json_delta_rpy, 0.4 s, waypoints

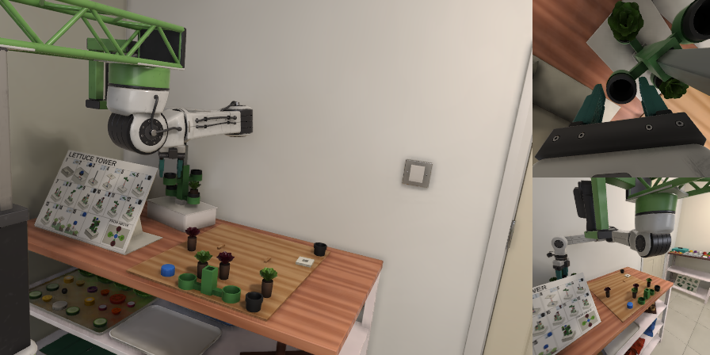R 816 272 207, 12 12 -98, 71 -71 0, 56. Base. Camera -458 -707 570, 89 40 -21, 43 -90 10

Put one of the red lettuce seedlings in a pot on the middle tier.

{"arm": {"position": {"x": -5.4, "y": -6.4, "z": 19.7}, "rotation": {"roll": -0.7, "pitch": 0.9, "yaw": 1.6}, "grip": 0.70}, "base": {"forward": 0.1, "left": 0.0, "turn_left": 0.0}}
